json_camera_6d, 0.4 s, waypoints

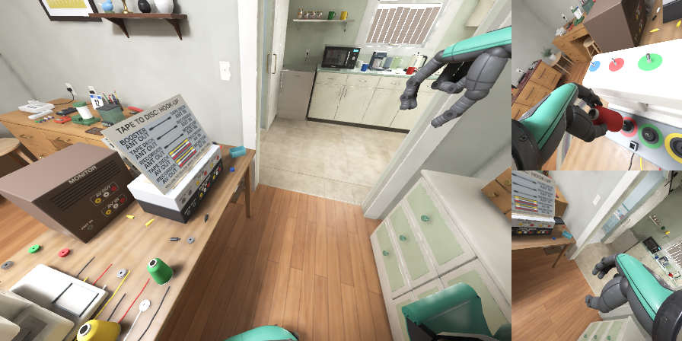R 304 -108 306, -5 66 75, -27 -73 63, 44, tips 16 17 125, 24 76 125, 6 76 125, -10 40 66, -21 39 59. L -716 360 220, 0 76 65, 49 57 -66, 34, tips 15 -20 124, 24 -68 126, 7 -70 125, -10 -43 56, -22 -42 51. Base. Head -15 38. Camera 657, 1 -76 -65
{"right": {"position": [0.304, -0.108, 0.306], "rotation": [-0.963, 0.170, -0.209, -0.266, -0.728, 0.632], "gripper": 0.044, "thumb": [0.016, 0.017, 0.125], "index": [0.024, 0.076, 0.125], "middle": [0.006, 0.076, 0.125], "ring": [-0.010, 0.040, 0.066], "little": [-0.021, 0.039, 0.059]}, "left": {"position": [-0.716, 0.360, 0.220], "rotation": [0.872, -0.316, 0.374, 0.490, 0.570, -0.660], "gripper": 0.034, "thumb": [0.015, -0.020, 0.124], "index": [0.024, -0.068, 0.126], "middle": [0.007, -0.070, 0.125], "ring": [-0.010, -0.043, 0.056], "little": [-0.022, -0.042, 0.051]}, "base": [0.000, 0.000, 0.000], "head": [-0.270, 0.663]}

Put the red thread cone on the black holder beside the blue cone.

{"right": {"position": [0.304, -0.107, 0.307], "rotation": [-0.963, 0.170, -0.209, -0.266, -0.728, 0.632], "gripper": 0.044, "thumb": [0.016, 0.017, 0.125], "index": [0.024, 0.076, 0.125], "middle": [0.006, 0.076, 0.125], "ring": [-0.010, 0.041, 0.065], "little": [-0.021, 0.039, 0.059]}, "left": {"position": [-0.714, 0.366, 0.223], "rotation": [0.872, -0.315, 0.375, 0.490, 0.570, -0.660], "gripper": 0.019, "thumb": [0.018, -0.039, 0.120], "index": [0.023, -0.058, 0.123], "middle": [0.006, -0.061, 0.122], "ring": [-0.010, -0.043, 0.056], "little": [-0.021, -0.041, 0.051]}, "base": [0.000, 0.000, 0.000], "head": [-0.270, 0.663]}
